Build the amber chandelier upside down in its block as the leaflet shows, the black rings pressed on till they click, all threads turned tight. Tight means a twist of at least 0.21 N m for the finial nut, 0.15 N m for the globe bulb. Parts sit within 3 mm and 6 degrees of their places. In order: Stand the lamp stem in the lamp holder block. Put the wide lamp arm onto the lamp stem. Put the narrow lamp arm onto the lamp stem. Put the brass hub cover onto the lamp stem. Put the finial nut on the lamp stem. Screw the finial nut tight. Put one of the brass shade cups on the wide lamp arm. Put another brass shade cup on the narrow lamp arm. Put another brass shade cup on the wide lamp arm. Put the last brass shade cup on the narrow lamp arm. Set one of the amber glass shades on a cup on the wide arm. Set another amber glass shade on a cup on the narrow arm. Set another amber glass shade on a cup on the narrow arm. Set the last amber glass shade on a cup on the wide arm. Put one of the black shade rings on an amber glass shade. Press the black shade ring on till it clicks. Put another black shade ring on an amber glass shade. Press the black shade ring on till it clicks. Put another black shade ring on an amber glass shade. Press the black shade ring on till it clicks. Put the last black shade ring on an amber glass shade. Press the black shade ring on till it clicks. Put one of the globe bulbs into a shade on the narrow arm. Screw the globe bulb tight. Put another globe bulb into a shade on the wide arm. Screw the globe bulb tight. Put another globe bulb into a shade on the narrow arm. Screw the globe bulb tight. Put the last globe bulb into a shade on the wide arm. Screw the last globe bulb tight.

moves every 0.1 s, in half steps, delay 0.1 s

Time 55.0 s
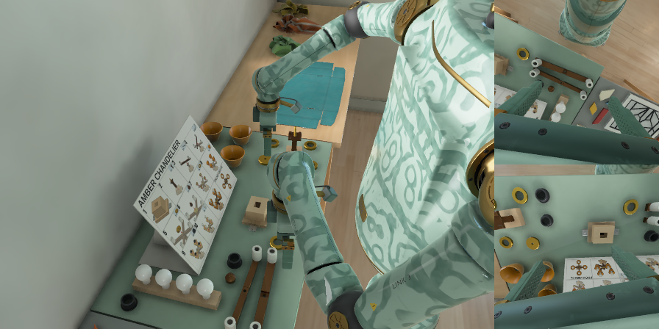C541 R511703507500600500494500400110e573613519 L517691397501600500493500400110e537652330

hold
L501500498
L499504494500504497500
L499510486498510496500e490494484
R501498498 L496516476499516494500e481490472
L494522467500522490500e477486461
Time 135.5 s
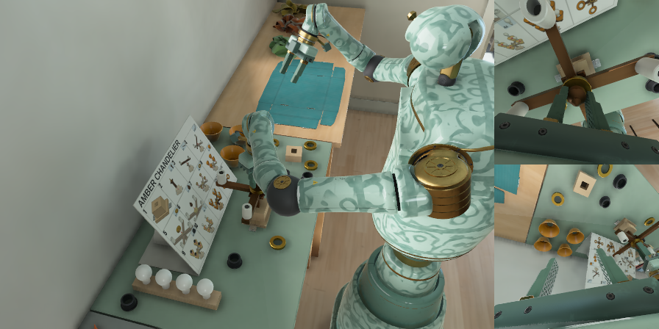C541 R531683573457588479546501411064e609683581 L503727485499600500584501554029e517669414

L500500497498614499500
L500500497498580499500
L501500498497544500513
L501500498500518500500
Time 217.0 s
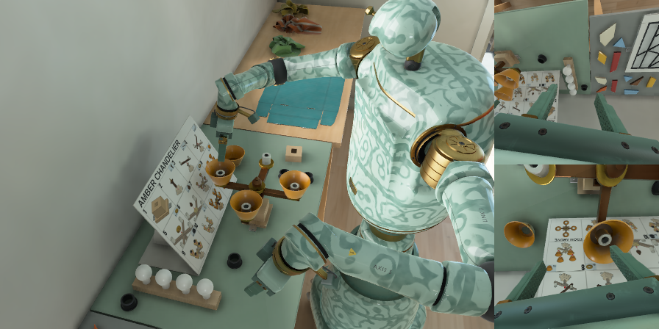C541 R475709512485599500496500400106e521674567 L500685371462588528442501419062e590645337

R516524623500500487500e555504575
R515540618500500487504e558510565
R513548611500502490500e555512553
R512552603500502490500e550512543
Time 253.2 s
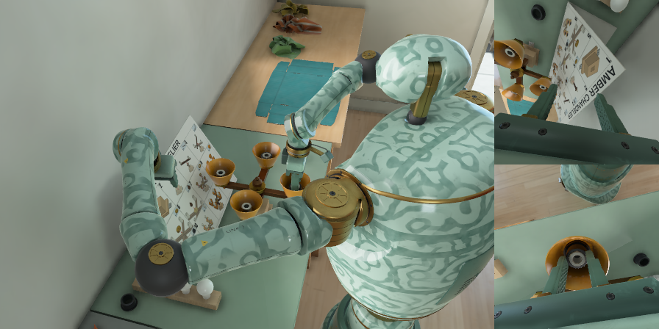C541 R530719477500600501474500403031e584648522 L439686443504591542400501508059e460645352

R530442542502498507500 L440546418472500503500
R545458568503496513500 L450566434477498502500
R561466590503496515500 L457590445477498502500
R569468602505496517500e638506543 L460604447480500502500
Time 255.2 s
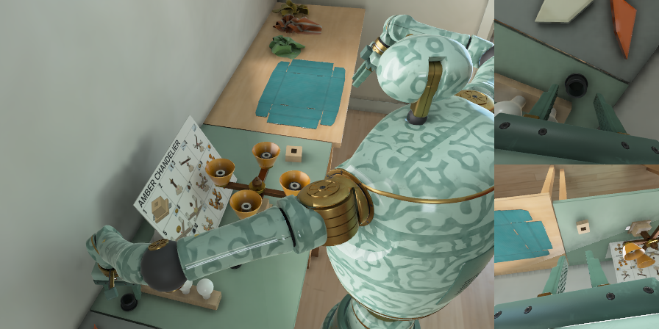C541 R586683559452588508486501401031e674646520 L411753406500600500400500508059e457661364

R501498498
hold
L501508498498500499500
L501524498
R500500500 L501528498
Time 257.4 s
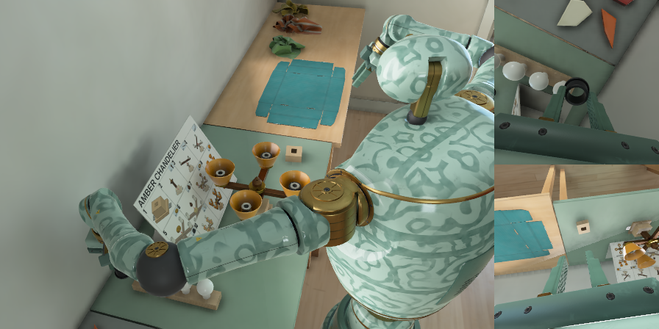C541 R586682559453588508486501401031e674646520 L414723410500600500400500508036e459652356

L532378546e496464512
L532380546
L530392545
L532406546
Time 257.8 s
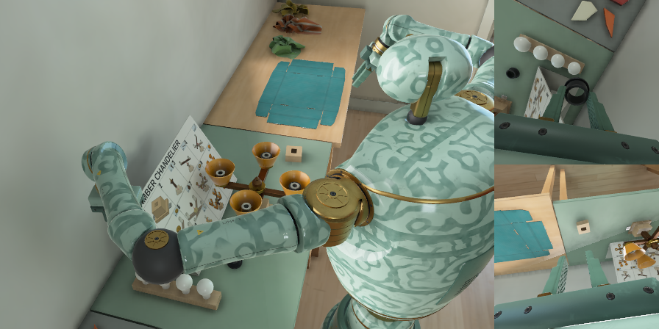C541 R586683559453588508486501401031e674646520 L421697420500600499400500508036e458645358

L537436553
L545466565
L559486586
L569496602
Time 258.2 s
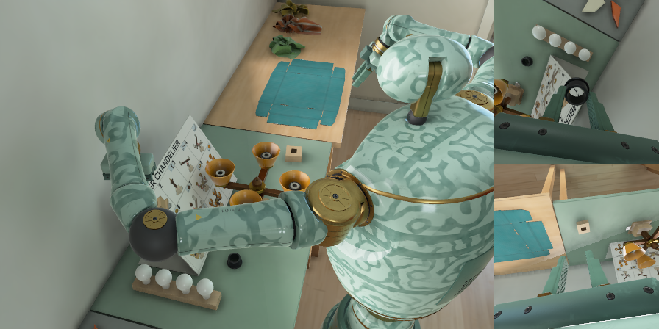C541 R586682559453588508486501401031e674646520 L429686433500600499400500508036e456640365

L575500607
L575504607
L574516606
L570532604
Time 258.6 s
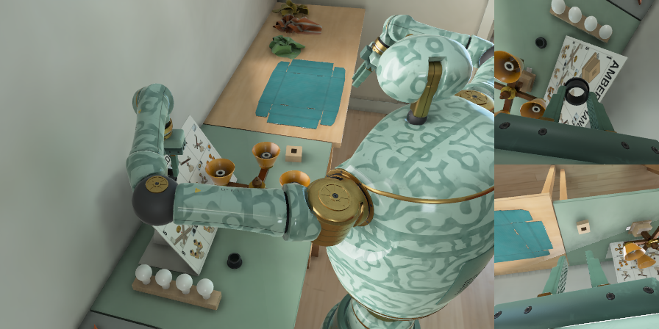C541 R586682559453588508486501401031e674646520 L445687456500600498400501508036e455637383

L570544601e513506595
L570548601
L569550602
L569550602
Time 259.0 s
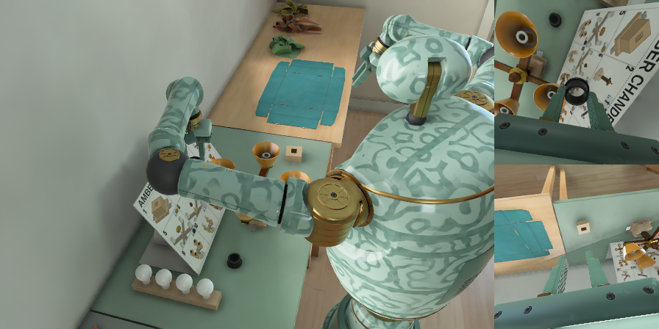C541 R586683559453588508486501401031e674647520 L460696477501600498400501508036e457638403

L564550593
L554548580
L538546554
L522544530
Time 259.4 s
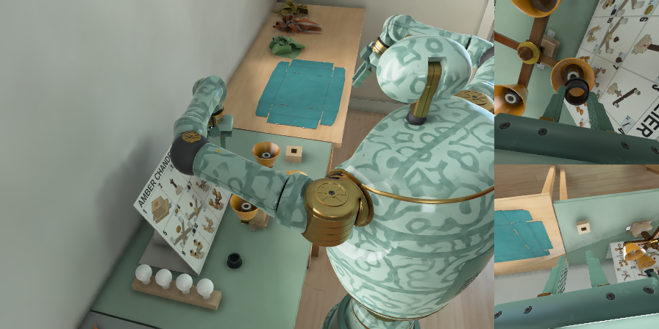C541 R586683559453588508486501401031e674646520 L473706496501600498400501508036e466644423

L506528512
L499510502
hold
hold
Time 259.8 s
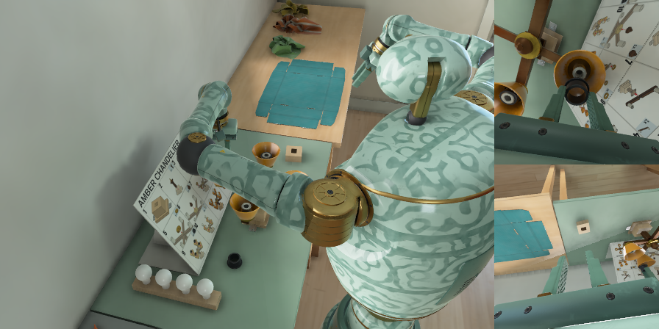C541 R586682559453588508486501401031e674646520 L474711499501600499400501508036e468648427

hold
L498502496
L499504492
L500506490
L499506492
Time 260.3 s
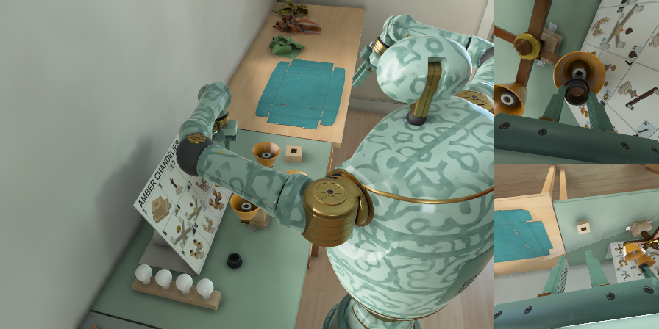C541 R586683559453588508486501401031e674646520 L474712498501600499400501508036e468648427

L499506492
L499506492
L498506490
L499506489
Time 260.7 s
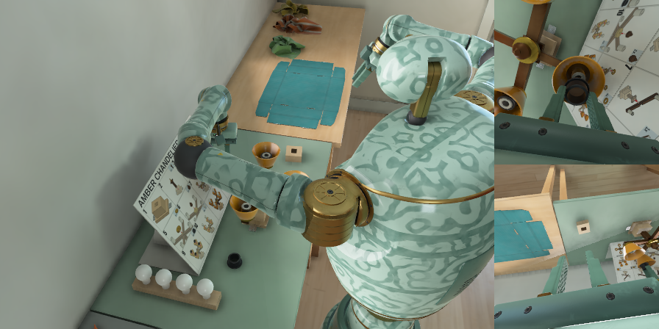C541 R586683559453588508486501401031e674646520 L474713496501600499400501508036e467649425

L500506490
L500506490
L499506492
L499506492
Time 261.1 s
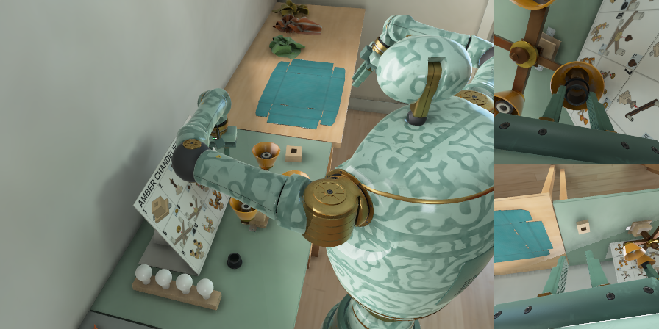C541 R586682559453588508486501401031e674646520 L474715494501600499400501508036e466649423

L499508494
L500510497
L500510497
L501508498
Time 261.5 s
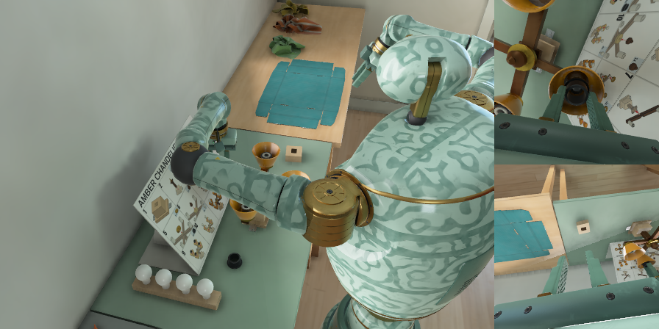C541 R586682559453588508486501401031e674646520 L474717493501600499400501508036e465650423

L500508500
L500510500
L501510498502500501500
L501510498
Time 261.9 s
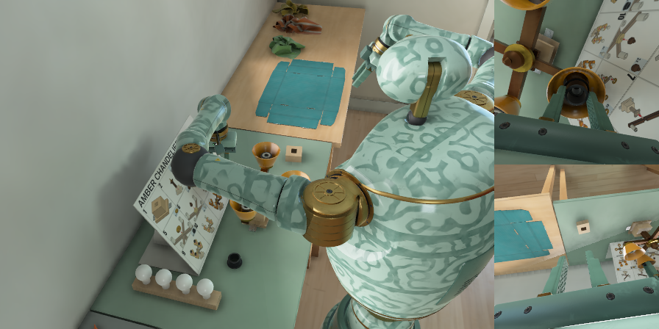C541 R586682559453588508486501401031e674646520 L474719493501600499400501508036e465652423

L500510500
L500510500
L500510500
L501510498
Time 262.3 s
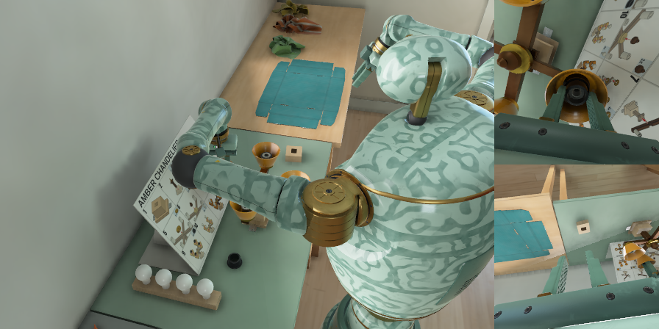C541 R586682559453588508486501401031e674646520 L474721493500600500400500508036e465653423

L501510498
L501510498
hold
hold
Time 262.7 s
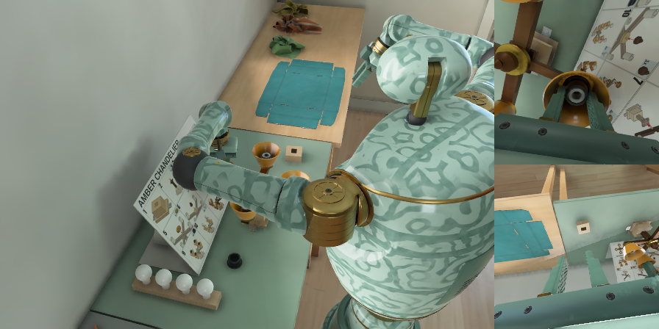C541 R586682559453588508486501401031e674646520 L474724493500600500400500508036e465654423

L500500500500500500510
L500500500500500500506
hold
L501500498
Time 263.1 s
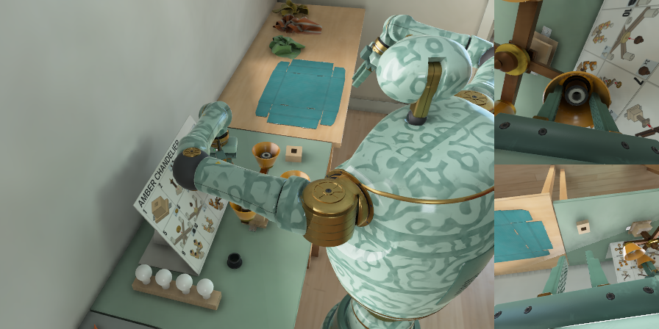C541 R586683559453588508486501401031e674646520 L474724493500600500400500508041e466654423

L501498498
L500486497
L498474499
L500480500
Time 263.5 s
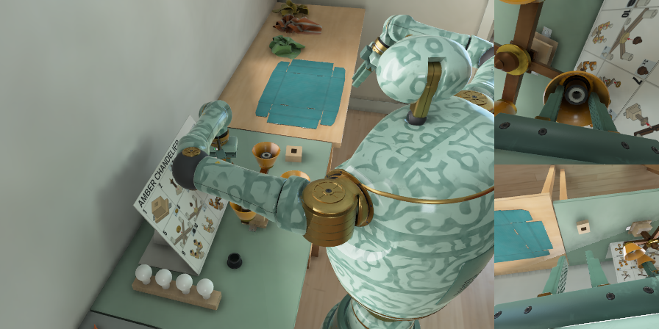C541 R586683559453588508486501401031e674647520 L474722493500600500400500508042e465654423

hold
hold
hold
L501498498500500500489
hold
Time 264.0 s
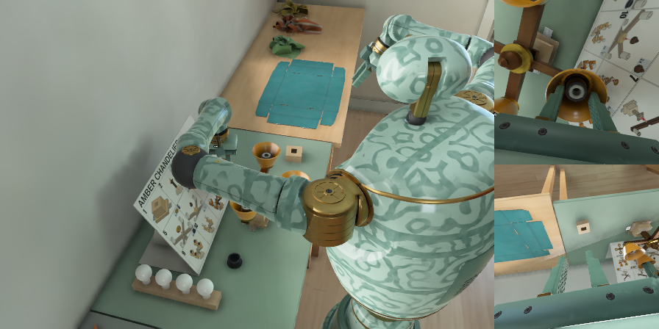C541 R586683559453588508486501401031e674646520 L474721493500600500400500508042e465653422

hold
hold
L498502499
L498510499
L497514500
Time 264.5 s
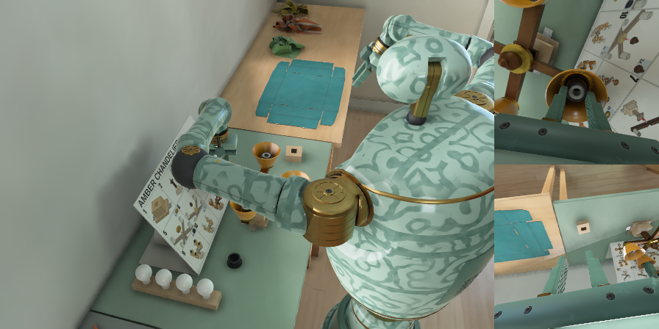C541 R586682559453588508486501401031e674646520 L474721493500600500400500508031e465653422

L497514500
L497514500
L500518500
L501520498
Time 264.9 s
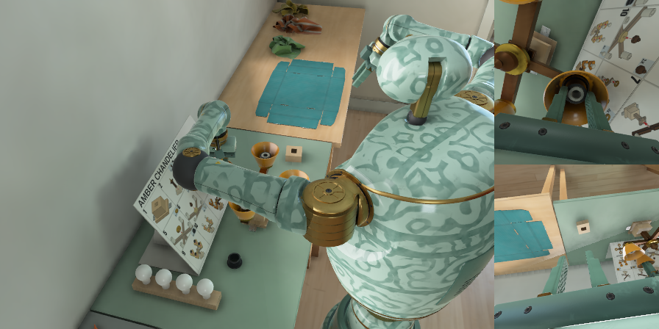C541 R586682559452588508486501401031e674646520 L473723493500600500400500508031e465654423

L501524498
L503526497
hold
hold
L503492497
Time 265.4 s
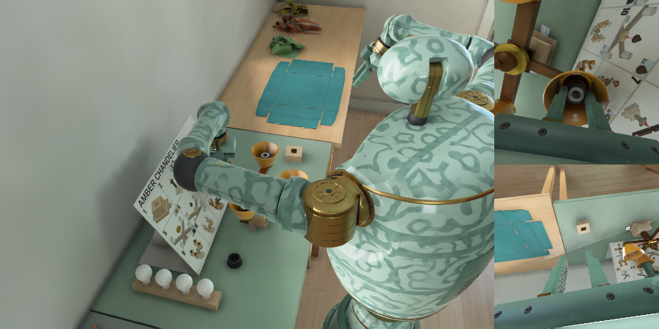C541 R586682559452588508486501401031e674646520 L473724494500600501400500508030e466655423

L504462495
L503438493
L505434478502504501506
L509454451506510499500e473468447
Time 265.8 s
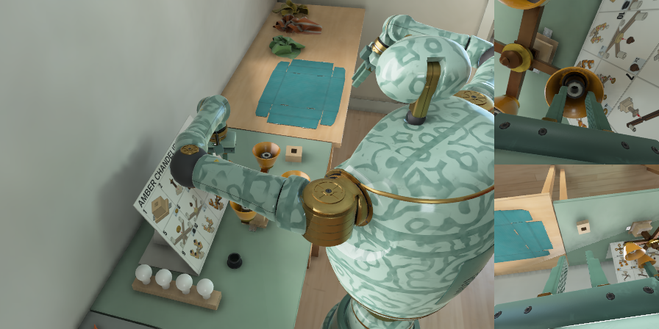C541 R586683559453588508486501401031e674647520 L473717493500600500400500508031e465651422

L513478423507516498506
L518492396510522498500
L524498375511526496507
L528500368512528494500
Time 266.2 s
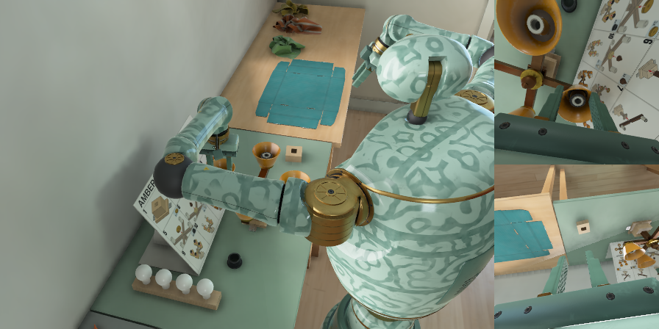C541 R586683559452588508486501401031e674646520 L476710478501600506402500519043e457647405

L529500369512530494505
L525504381509526495500
L521514398507522495500
L514538429505516497500
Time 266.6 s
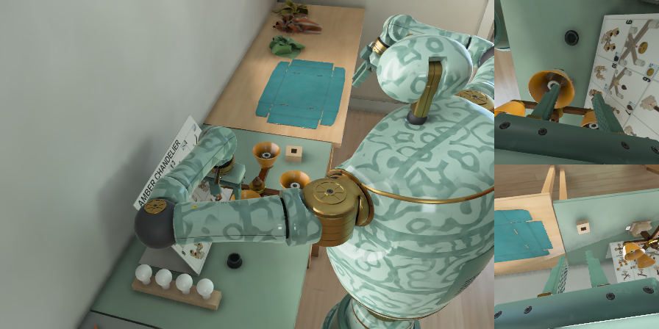C541 R586682559452588508486501401031e674646520 L481710451506599514407500538055e454649376

L508564455503510497503
L506596471501506498500
L505618478501504498500
L504628485
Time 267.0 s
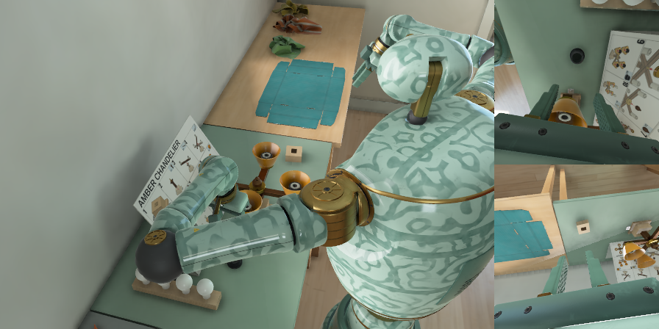C541 R586682559452588508486501401031e674646520 L483723440509598517411500546058e457655363

L503620493e502542520
L503598497
L500570500502502501500
L500536500
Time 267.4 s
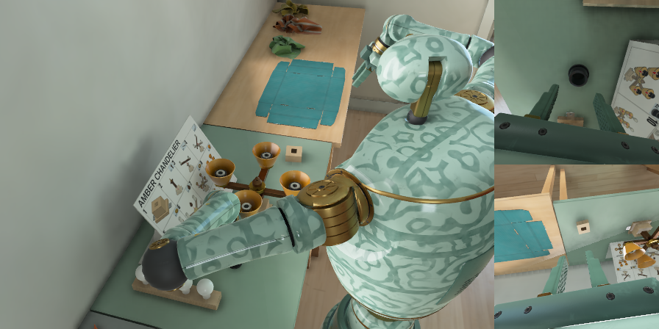C541 R586682559453588508486501401031e674646520 L484748438510598517411501546058e457664366

hold
L500500500
hold
L498502499
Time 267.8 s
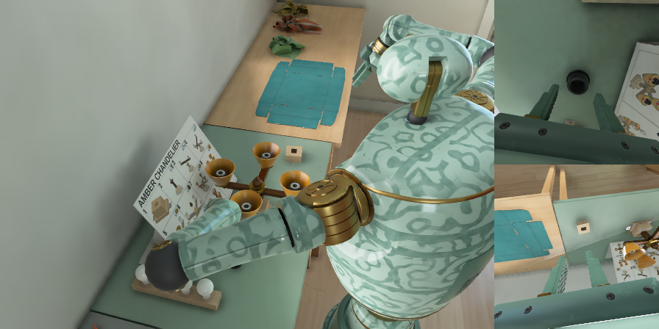C541 R586682559453588508486501401031e674646520 L484753438510598517412500547058e458666367

L498516499
L498528499
L498522499
L500512497
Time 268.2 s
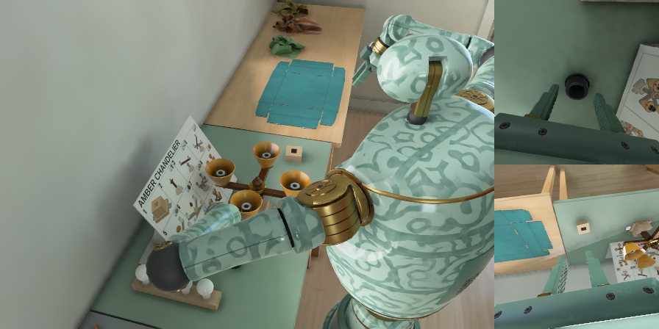C541 R586682559453588508486501401031e674646520 L484757438510598517412501547058e458667368

L501504498500498500500
L500504500
L500502500
hold
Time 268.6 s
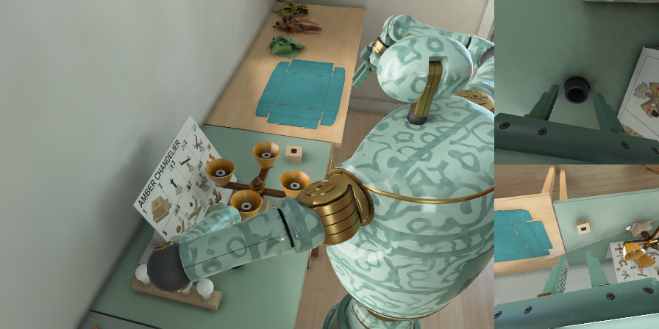C541 R586682559453588508486501401031e674646520 L484758438510598517411501546058e458668369

L501500498500500500460
L501500498500500500460
L500498500500500500460
L500498500500500500490
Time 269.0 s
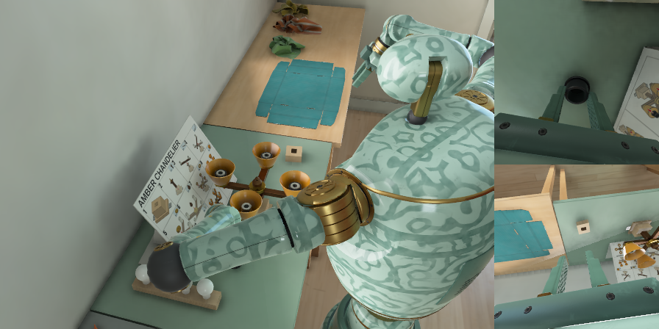C541 R586682559453588508486501401031e674646520 L484758438510598517411501546036e458668369

L500500500500500500490
L500500500500500500490
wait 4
L501468498
L501436498
L500404500
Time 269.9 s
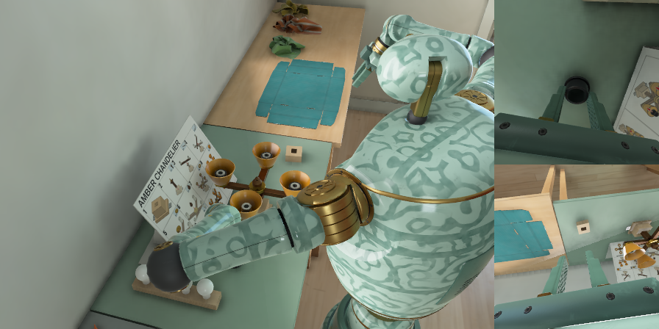C541 R586683559453588508486501401031e674646520 L484756438510598517411501546036e458667368

L500384500
L500374500
L501372498
L500376500
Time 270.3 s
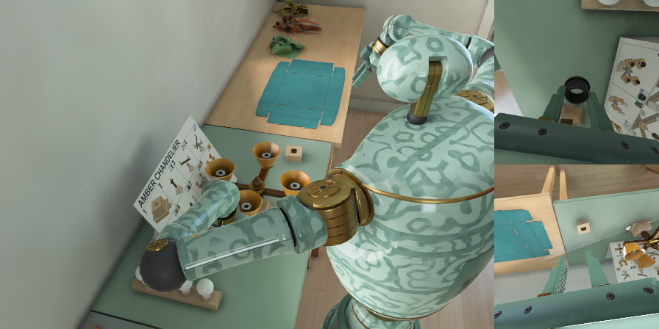C541 R586682559452588508486501401031e674646520 L484732438509598518411500546036e457658362

L502388504
L507416513
L513444529e489476535
L528470554e483482569
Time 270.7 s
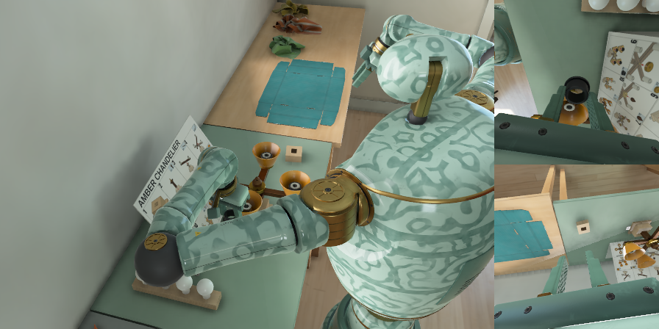C541 R586682559452588508486501401031e674646520 L484710439509598517411500546036e457650361

L542488575
L547500585
L545506578
L533518555
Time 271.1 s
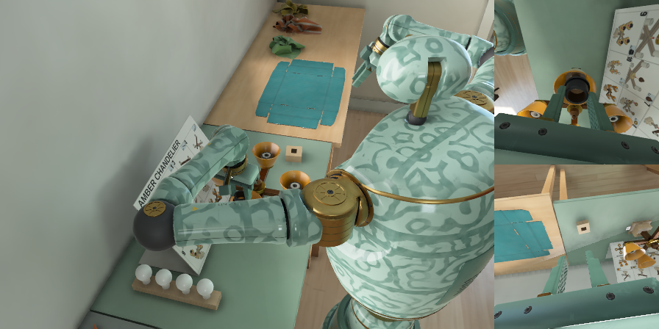C541 R586683559453588508486501401031e674646520 L492706453509598516411501546036e454648380

L519528531
L507520513
hold
L501500498
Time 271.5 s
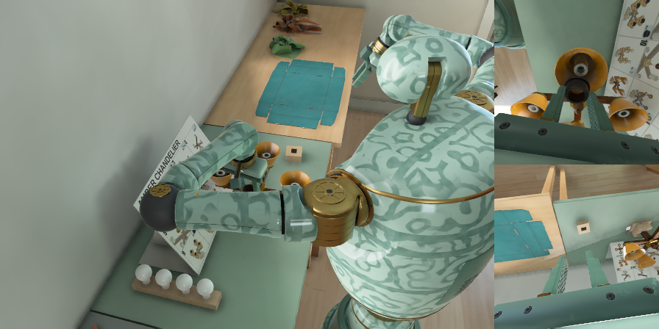C541 R586682559453588508486501401031e674646520 L496710462510598517411501547036e454650390

hold
hold
L498502496
L495506493
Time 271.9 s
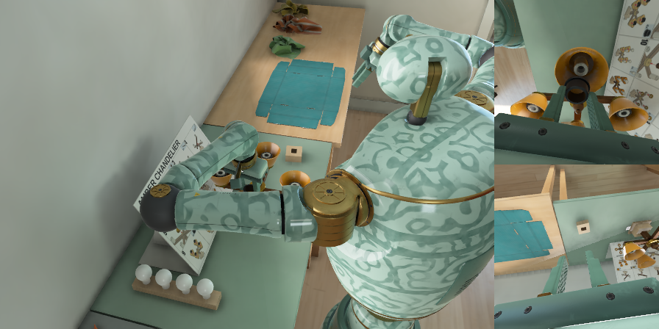C541 R586682559453588508486501401031e674646520 L496711462510598517411501546036e454650390

L496506492
L496506492
L496506492
L496506492
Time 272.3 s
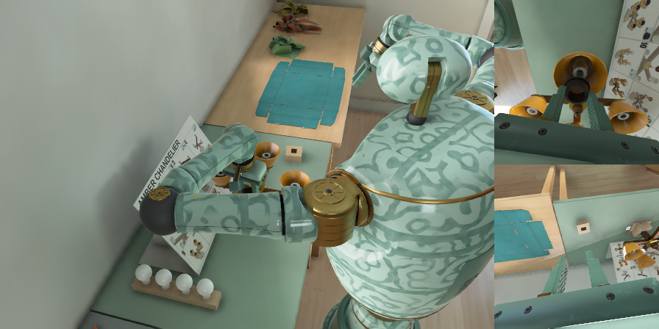C541 R586682559453588508486501401031e674646520 L496712460510598517411501546036e454651388

L496506492
L496506492
L496506492
L496506492
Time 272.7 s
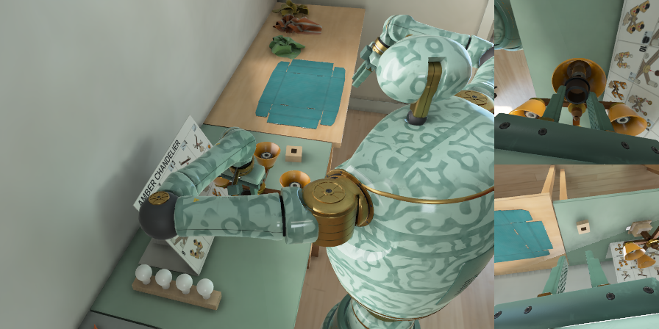C541 R586682559453588508486501401031e674646520 L495713459510598517411501546036e454652386

L496508492
L496508492
L498508493
L498508496
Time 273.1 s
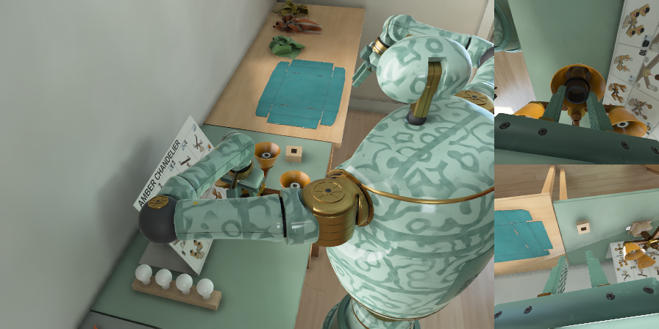C541 R586682559453588508486501401031e674646520 L494715457510598517411501547036e454653384

L500510497
L500510500
L500510500
L501510498
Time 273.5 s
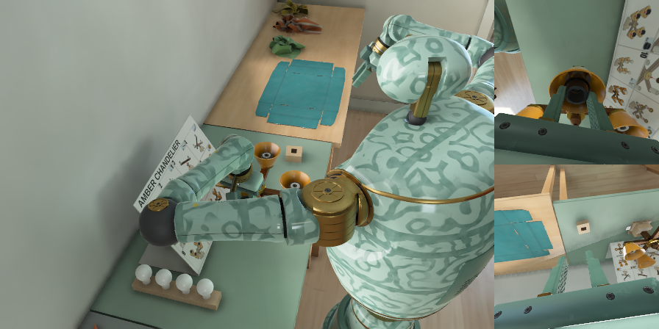C541 R586682559453588508486501401031e674646520 L494717457510598517411501546036e454654384

L501510498
L500510500
L500512500
L501512498
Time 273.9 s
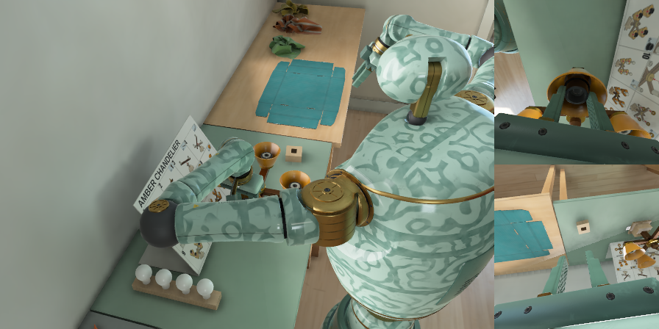C541 R586682559453588508486501401031e674646520 L494720457510598517411500546036e454655384

L501510498
L500508500
L500510500
L501510498
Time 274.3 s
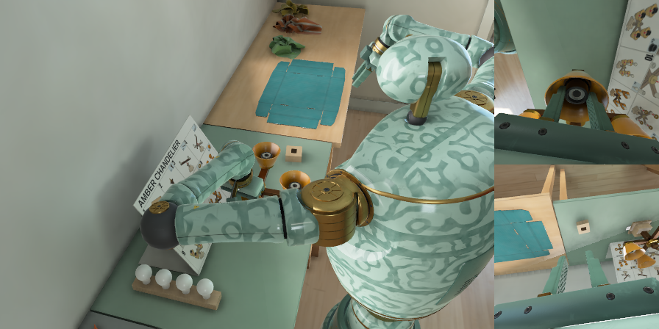C541 R586682559453588508486501401031e674646520 L494722457510598517411501546036e455656384

hold
hold
hold
L500500500500500500510
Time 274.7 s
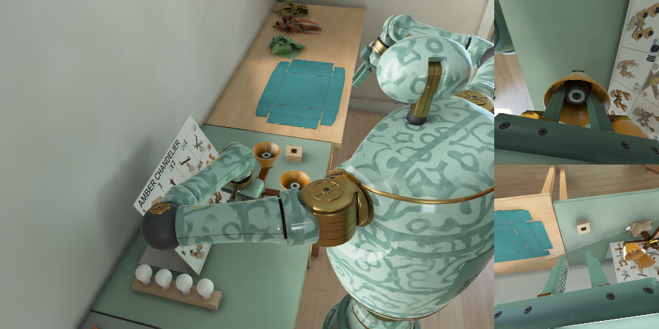C541 R586682559453588508486501401031e674646520 L494723456510598517411500546036e455657384

L500500500500500500506
hold
hold
L498498499497500500500
